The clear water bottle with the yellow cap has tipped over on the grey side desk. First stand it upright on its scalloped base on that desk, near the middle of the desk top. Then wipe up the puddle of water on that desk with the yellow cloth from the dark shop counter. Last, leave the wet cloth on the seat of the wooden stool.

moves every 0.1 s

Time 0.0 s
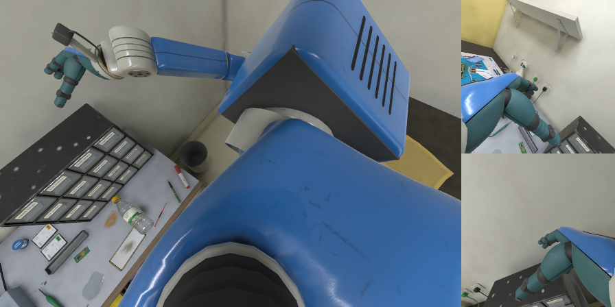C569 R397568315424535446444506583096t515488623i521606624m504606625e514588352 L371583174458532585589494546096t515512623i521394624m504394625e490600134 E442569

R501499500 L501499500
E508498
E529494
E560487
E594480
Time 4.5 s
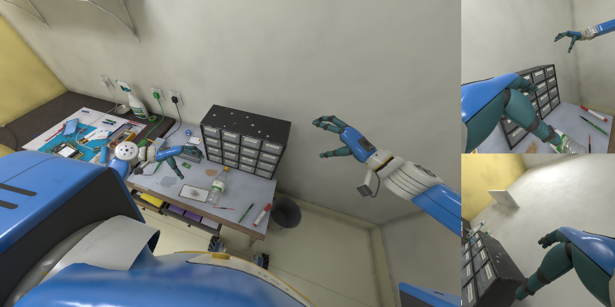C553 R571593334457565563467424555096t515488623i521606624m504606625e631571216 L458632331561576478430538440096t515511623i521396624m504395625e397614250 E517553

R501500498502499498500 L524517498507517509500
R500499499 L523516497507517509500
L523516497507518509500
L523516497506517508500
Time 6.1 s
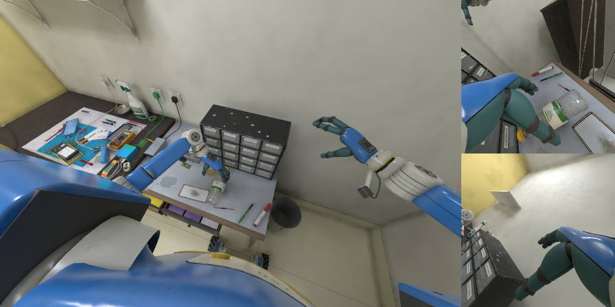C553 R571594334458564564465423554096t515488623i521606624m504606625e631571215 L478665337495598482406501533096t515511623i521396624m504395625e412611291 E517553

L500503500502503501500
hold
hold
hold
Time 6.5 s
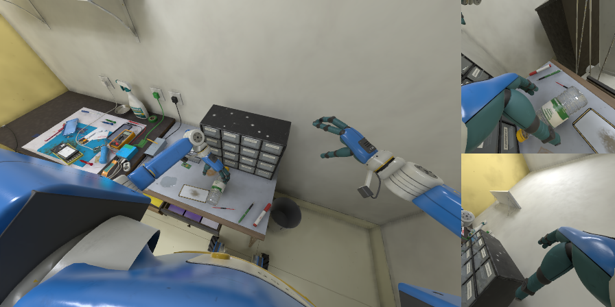C553 R571594334458564564465423554096t515488623i521606624m504606625e631571215 L478666338494598484407500536096t515511623i521396624m504395625e413611291 E517553

hold
hold
R499498498 L499498499
R499497498 L499497499
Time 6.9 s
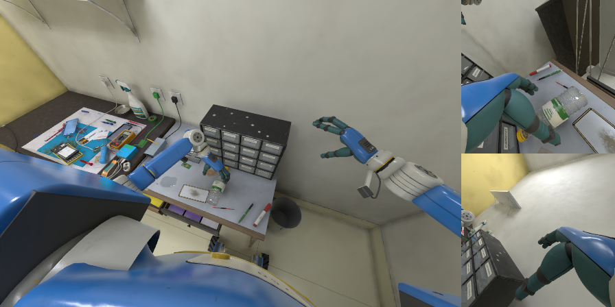C553 R571594334458564564465423554096t515488623i521606624m504606625e631571215 L478666338494598484407500536096t515511623i521396624m504395625e413611291 E517553

hold
R499498499
hold
hold
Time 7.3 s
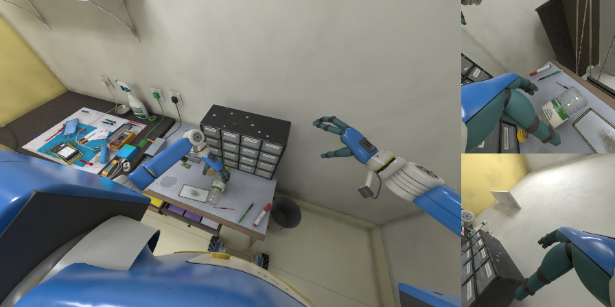C553 R571593333458564564465423554096t515488623i521606624m504606625e631571215 L478666338494598484407500536096t515511623i521396624m504395625e413611291 E517553

hold
hold
hold
hold
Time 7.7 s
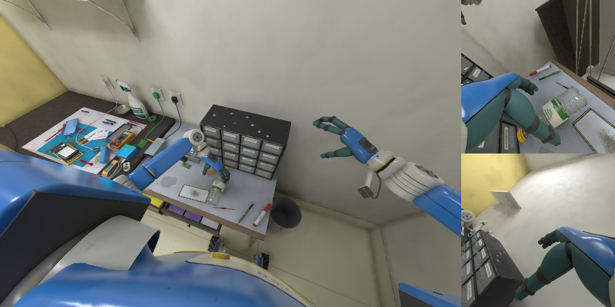C553 R571593333458564564465423554096t515488623i521606624m504606625e631571215 L478666338494598484407500536096t515511623i521396624m504395625e413611291 E517553

hold
hold
hold
hold
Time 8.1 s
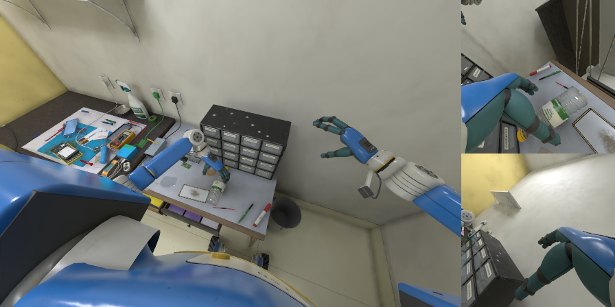C553 R571593333458564564465423554096t515488623i521606624m504606625e631571215 L478666338494598484407500536096t515511623i521396624m504395625e413611291 E517553

hold
hold
hold
hold
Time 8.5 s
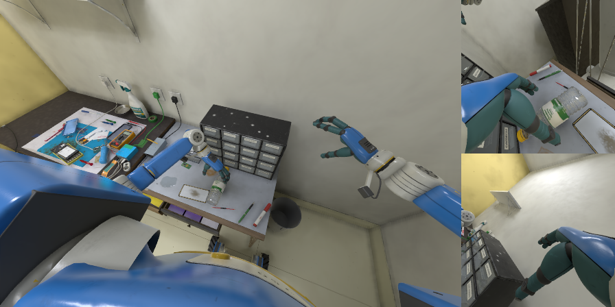C553 R571593333458564564465423554096t515488623i521606624m504606625e631571215 L478666338494598484407500536096t515511623i521396624m504395625e413611291 E517553

hold
hold
hold
hold
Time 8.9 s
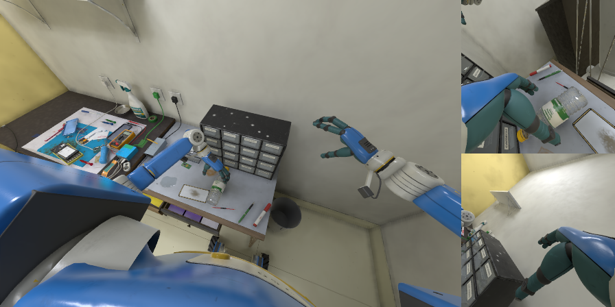C553 R571593333458564564465423554096t515488623i521606624m504606625e631571215 L478666338494598484407500536096t515511623i521396624m504395625e413611291 E517553

hold
hold
hold
hold
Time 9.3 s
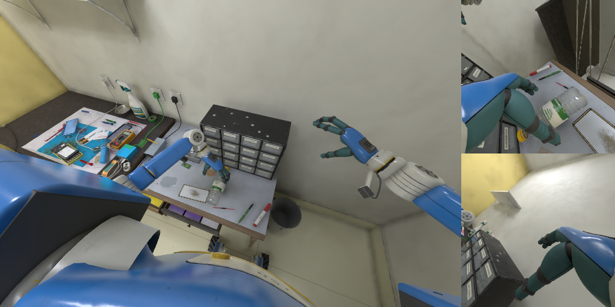C553 R571593333458564564465423554096t515488623i521606624m504606625e631571215 L478666338494598484407500536096t515511623i521396624m504395625e413611291 E517553

hold
hold
hold
hold
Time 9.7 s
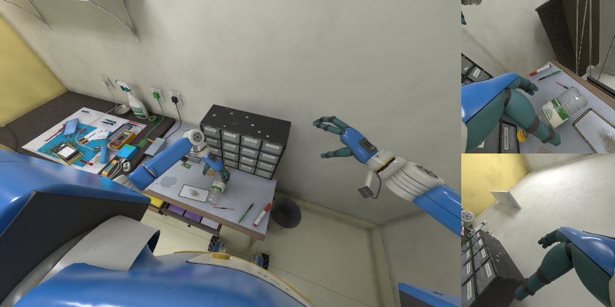C553 R571593333458564564465423554096t515488623i521606624m504606625e631571215 L478666338494598484407500536096t515511623i521396624m504395625e413611291 E517553

hold
hold
hold
hold
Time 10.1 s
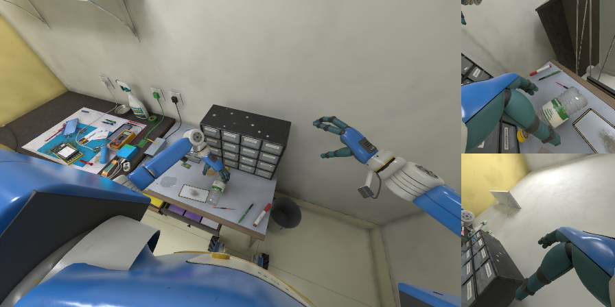C553 R571593333458564564465423554096t515488623i521606624m504606625e631571215 L478666338494598484407500536096t515511623i521396624m504395625e413611291 E517553

hold
hold
hold
hold
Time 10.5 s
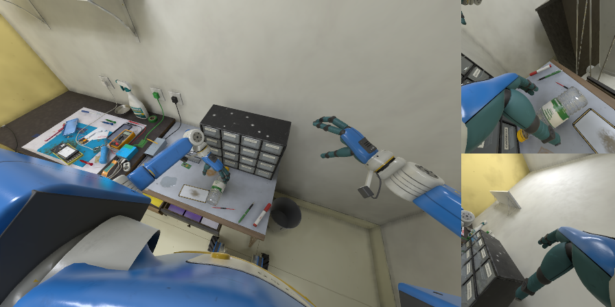C553 R571593333458564564465423554096t515488623i521606624m504606625e631571215 L478666338494598484407500536096t515511623i521396624m504395625e413611291 E517553

hold
hold
hold
hold
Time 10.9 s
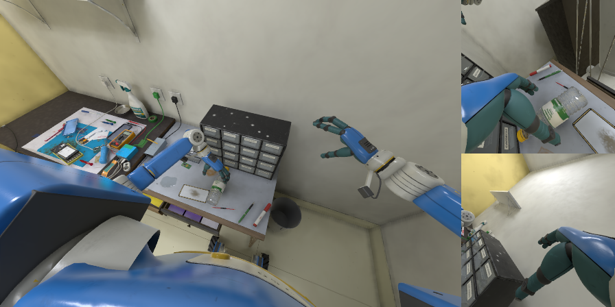C553 R571593333458564564465423554096t515488623i521606624m504606625e631571215 L478666338494598484407500536096t515511623i521396624m504395625e413611291 E517553

hold
hold
hold
hold
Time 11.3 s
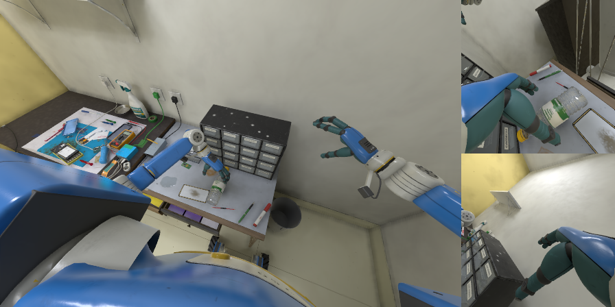C553 R571593333458564564465423554096t515488623i521606624m504606625e631571215 L478666338494598484407500536096t515511623i521396624m504395625e413611291 E517553

hold
hold
hold
hold
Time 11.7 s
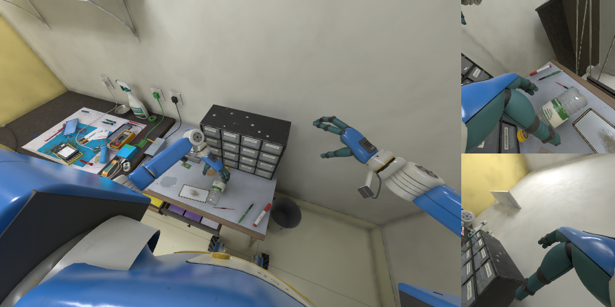C553 R571593333458564564465423554096t515488623i521606624m504606625e631571215 L478666338494598484407500536096t515511623i521396624m504395625e413611291 E517553

hold
hold
hold
hold
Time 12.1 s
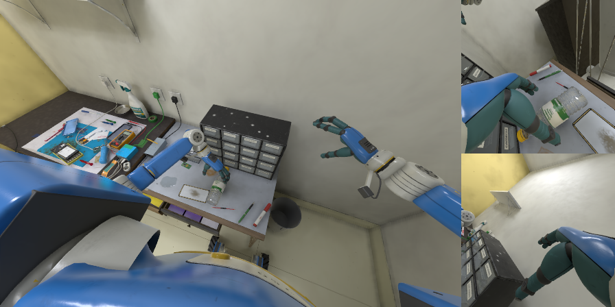C553 R571593333458564564465423554096t515488623i521606624m504606625e631571215 L478666338494598484407500536096t515511623i521396624m504395625e413611291 E517553

hold
hold
hold
L502504496t500499501i500501501m500501500
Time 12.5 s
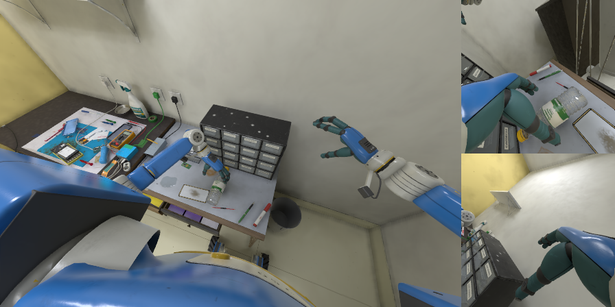C553 R571593333458564564465423554096t515488623i521606624m504606625e631571215 L478666338494598484407500536096t515511623i521396624m504395625e413611291 E517553

L505510492500501500500t500495501i500505501m500505500
L507521490t500491502i500506502m500502500
L507530491t500493501i500506500m500504500
L504536493t500498500i500501500m500501500
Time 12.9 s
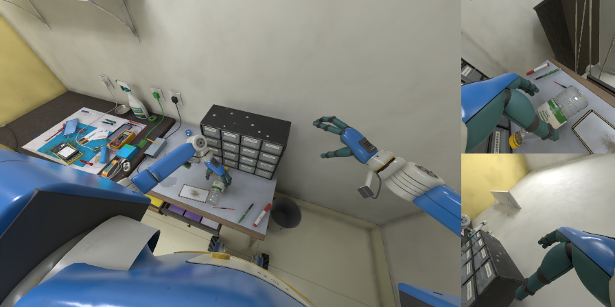C553 R571593334458564564465423554096t515488623i521606624m504606625e631571215 L480674335494598484407500537089t516504625i521402626m504399625e415613290 E517553

L502535496t500493501i500504500m500504500
L500529499t500498500i500502500m500505500
L499523500i500503500m500505500
L499515500t500497500i500502500m500501500
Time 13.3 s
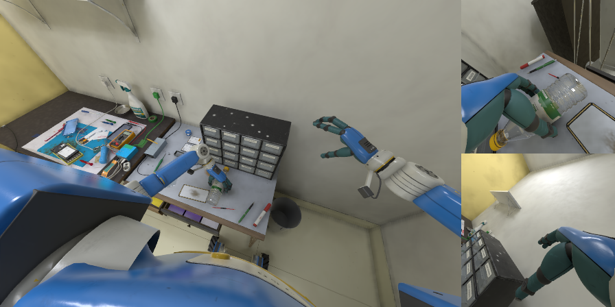C553 R571593333458564564465423554096t515488623i521606624m504606625e631571215 L481686334494598483407500537081t516500625i521405626m504404625e420616289 E517553

L499509499t500487501i500508501m500504501
L499504499t500497500i500502500m500502500
Lt500492500i500506500m500505500
Lt499508499i500496499m500499500
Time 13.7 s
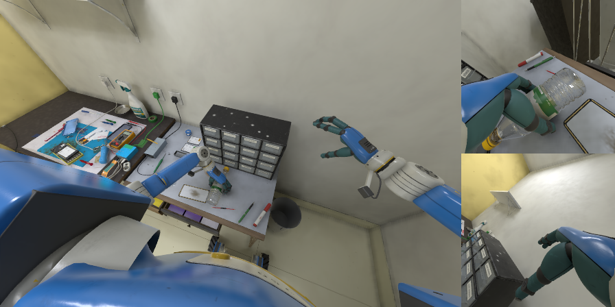C553 R571593333458564564465423554096t515488623i521606624m504606625e631571215 L481689334494598484407500537070t516493625i521410626m504407625e421616289 E517553

L500498500t500501499i500501499m500505500
Lt500501499i500502499m500505500
Lt500499500i500504500m500505500
Lt500497500i500506500m500505500
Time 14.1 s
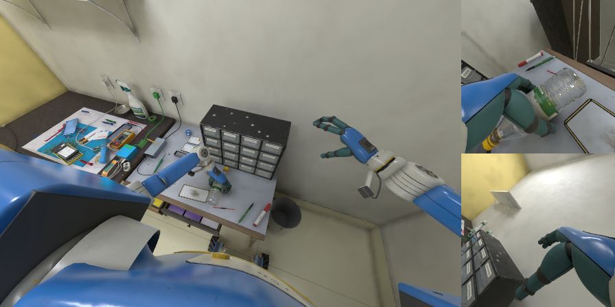C553 R571593333458564564465423554096t515488623i521606624m504606625e631571215 L481689334494598484407500537068t515494625i521412625m504412626e421616289 E517553

Lt500496500i500506500m500505500
Lt500497500m500505500
Lt500497500i500505500m500505500
Lt500497500i500505500m500505500
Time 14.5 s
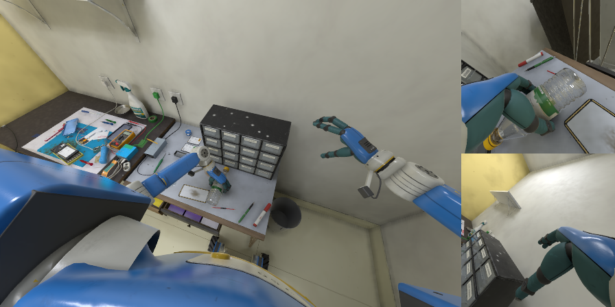C553 R571593333458564564465423554096t515488623i521606624m504606625e631571215 L481689334494598484407500537059t515491625i521418625m504418626e421616289 E517553

Li500505500m500505500
Lt500501500i500499500m500506500
Lm500505500
Li500501500m500501500
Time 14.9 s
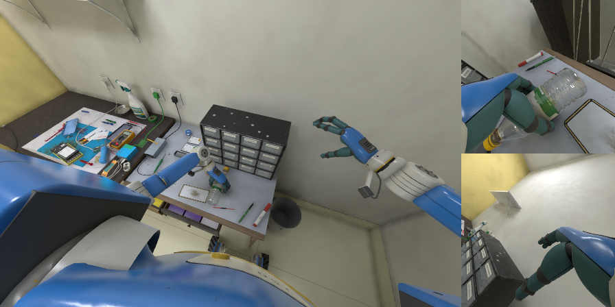C553 R571593333458564564465423554096t515488623i521606624m504606625e631571215 L481689334494598484407500537056t515492625i521419625m504423626e421616289 E517553

Lt500489499i500507499m500502499
Lt501478497i500514498m500505498
L499498499t502471495i500517497m500508497
L500492499501500500500t502474496m500509498
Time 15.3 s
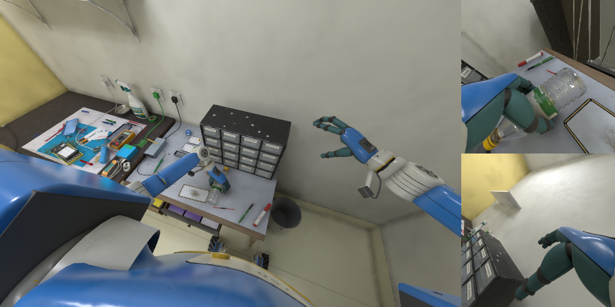C553 R571593333458564564465423554096t515488623i521606624m504606625e631571215 L481690334494598484407500537050t515487624i521422625m504424625e421616289 E517553

L500483499502500499500t502474496i499519497m500512498
L499470499505500498500
L498459498506499497500t502474495m500511497
L497456500509499496500
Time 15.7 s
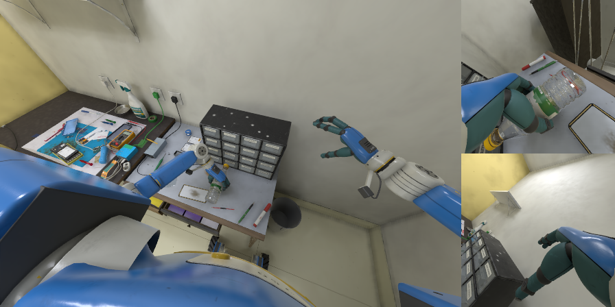C553 R571593333458564564465423554096t515488623i521606624m504606625e631571215 L481680334496599489407500536048t515487624i521423625m504425626e415615286 E517553

L494460503511499495500
L490468508513499494500
L487474513515499493500
L486480515517498492500
